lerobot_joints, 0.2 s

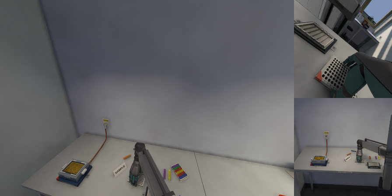R joints -45 80 290 22 -110 -143, 476 505 16, 0 0 -100, -99 -17 0, 83, tips 15 -1 122, 21 98 121, 4 96 123, -12 96 119, -28 95 102. Torso joints 706. Base. Camera 37 213 877, 85 41 -34, 43 -90 0
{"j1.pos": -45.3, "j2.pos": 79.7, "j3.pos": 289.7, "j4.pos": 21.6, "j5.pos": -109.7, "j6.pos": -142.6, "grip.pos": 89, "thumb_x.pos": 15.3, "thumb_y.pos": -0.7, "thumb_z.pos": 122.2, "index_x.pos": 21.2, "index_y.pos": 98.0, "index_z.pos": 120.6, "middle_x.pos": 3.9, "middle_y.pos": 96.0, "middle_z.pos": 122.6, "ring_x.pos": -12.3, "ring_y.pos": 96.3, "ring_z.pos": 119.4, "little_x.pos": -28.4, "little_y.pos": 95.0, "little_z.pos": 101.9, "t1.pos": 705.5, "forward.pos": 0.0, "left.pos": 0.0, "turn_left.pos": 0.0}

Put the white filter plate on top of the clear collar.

{"j1.pos": -45.3, "j2.pos": 80.0, "j3.pos": 288.6, "j4.pos": 21.7, "j5.pos": -110.0, "j6.pos": -142.4, "grip.pos": 72, "thumb_x.pos": 16.0, "thumb_y.pos": 19.2, "thumb_z.pos": 122.9, "index_x.pos": 21.2, "index_y.pos": 92.7, "index_z.pos": 122.0, "middle_x.pos": 3.9, "middle_y.pos": 86.0, "middle_z.pos": 122.6, "ring_x.pos": -12.2, "ring_y.pos": 92.8, "ring_z.pos": 119.5, "little_x.pos": -28.4, "little_y.pos": 94.0, "little_z.pos": 102.4, "t1.pos": 705.5, "forward.pos": 0.1, "left.pos": -0.1, "turn_left.pos": 0.0}
